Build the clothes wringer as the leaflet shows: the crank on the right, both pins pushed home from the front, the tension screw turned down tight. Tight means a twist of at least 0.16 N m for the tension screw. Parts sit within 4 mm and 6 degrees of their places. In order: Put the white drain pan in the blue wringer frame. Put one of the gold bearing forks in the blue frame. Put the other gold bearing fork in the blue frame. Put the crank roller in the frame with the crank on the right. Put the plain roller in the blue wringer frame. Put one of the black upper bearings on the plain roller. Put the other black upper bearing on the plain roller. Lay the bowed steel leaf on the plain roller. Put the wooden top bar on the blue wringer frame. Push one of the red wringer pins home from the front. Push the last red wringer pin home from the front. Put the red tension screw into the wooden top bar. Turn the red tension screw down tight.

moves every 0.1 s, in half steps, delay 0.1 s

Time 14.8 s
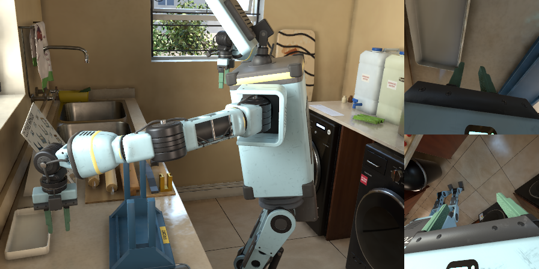C518 R525587714501600500526500597110e582568751 L398652497501600499595499530034e473582497

L465522551498500501500
L469524546498500501500
L481530527
L491532512498500501500
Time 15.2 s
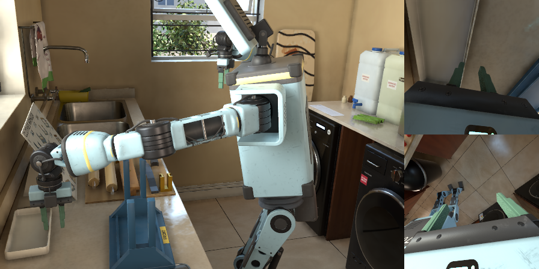C518 R525587714501600500526500597110e582568751 L391657508501600498595499530034e466586509

L498520501
L500506500
hold
L500500500500500500466
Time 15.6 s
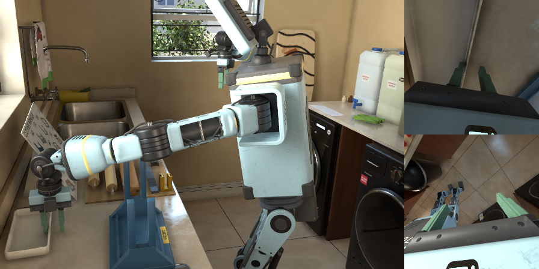C518 R525587714501600500526500597110e582568751 L391661508501600498595500530034e466587509

hold
L500500500
hold
hold
